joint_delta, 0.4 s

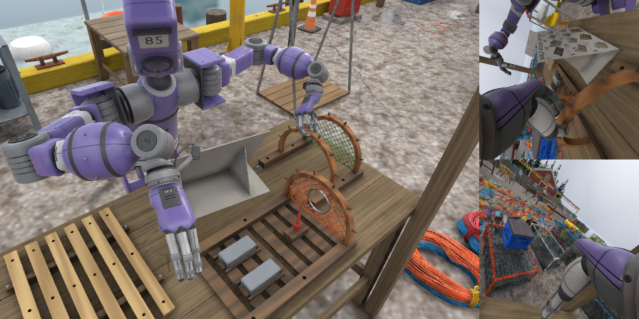R joints 139 49 -92 97 58 -80 64, 633 -243 385, 25 -10 -96, 93 -26 27, 96, tips 15 -12 123, 21 106 124, 4 106 125, -13 107 122. L joints 118 113 -91 104 134 -70 -119, 349 459 217, 55 0 -84, 1 100 0, 30, tips 15 -24 124, 24 -69 125, 6 -69 125, -10 -40 66. Torso joints 411. Base. Camera 1006 -425 962, -59 49 -64, 62 78 2

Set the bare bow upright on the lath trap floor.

Rt500500500i500500500r500500500 L498500488500501510490489t500496500i500506500m500508500r500500500 B500500500
